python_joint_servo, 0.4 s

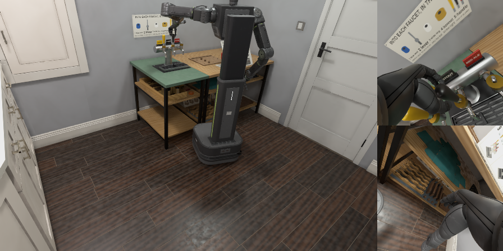R joints -40 13 0 83 1 -11 -1, 163 -299 660, -7 -19 -98, 99 13 -10, 81, tips 13 -10 103, 18 89 104, 3 90 105, -10 90 102, -24 88 86. L joints 97 62 -111 102 52 -64 81, 568 347 1080, 1 0 -100, -89 -46 -1, 37, tips 13 -14 105, 20 -64 106, 5 -64 105, -9 -34 55, -18 -33 50. Torso joints 863. Base. Camera -1662 829 1515, 80 -25 -55, -27 -96 5
right.servo_j([-0.694, 0.223, 0.000, 1.454, 0.009, -0.199, -0.017])
right.gripper.move(0.081)
right.move_thumb(0.013, -0.010, 0.103)
right.move_index(0.018, 0.089, 0.104)
right.move_middle(0.003, 0.090, 0.105)
right.move_ring(-0.010, 0.090, 0.102)
right.move_little(-0.024, 0.088, 0.086)
left.servo_j([1.687, 1.084, -1.931, 1.780, 0.902, -1.115, 1.417])
left.gripper.move(0.037)
left.move_thumb(0.013, -0.014, 0.105)
left.move_index(0.020, -0.064, 0.106)
left.move_middle(0.005, -0.064, 0.105)
left.move_ring(-0.009, -0.034, 0.055)
left.move_little(-0.018, -0.033, 0.050)
torso.move(0.863)
base.move(0.000, 0.000, 0.000)

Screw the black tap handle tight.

right.move_ring(-0.011, 0.090, 0.102)
left.servo_j([1.687, 1.074, -1.930, 1.776, 0.908, -1.125, 1.413])
left.gripper.move(0.023)
left.move_thumb(0.013, -0.021, 0.105)
left.move_index(0.020, -0.054, 0.106)
left.move_middle(0.005, -0.056, 0.105)
left.move_ring(-0.008, -0.034, 0.055)
left.move_little(-0.018, -0.033, 0.049)
